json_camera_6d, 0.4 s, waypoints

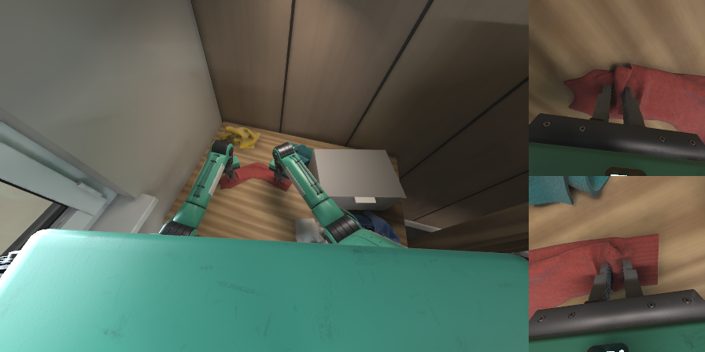R 82 15 901, 1 53 85, 85 44 -29, 19. L -174 -1 910, 0 52 85, 92 -33 20, 17. Base. Head 3 58. Camera 1591, 0 -53 -85
{"right": {"position": [0.082, 0.015, 0.901], "rotation": [0.525, -0.726, 0.445, 0.851, 0.440, -0.286], "gripper": 0.019}, "left": {"position": [-0.174, -0.001, 0.910], "rotation": [-0.381, -0.788, 0.484, 0.925, -0.327, 0.195], "gripper": 0.017}, "base": [0.000, 0.000, 0.000], "head": [0.052, 1.012]}

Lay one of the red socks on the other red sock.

{"right": {"position": [0.089, 0.020, 0.898], "rotation": [0.525, -0.725, 0.445, 0.851, 0.441, -0.285], "gripper": 0.036}, "left": {"position": [-0.183, 0.002, 0.908], "rotation": [-0.381, -0.788, 0.484, 0.925, -0.328, 0.195], "gripper": 0.035}, "base": [0.000, 0.000, 0.000], "head": [0.050, 1.012]}
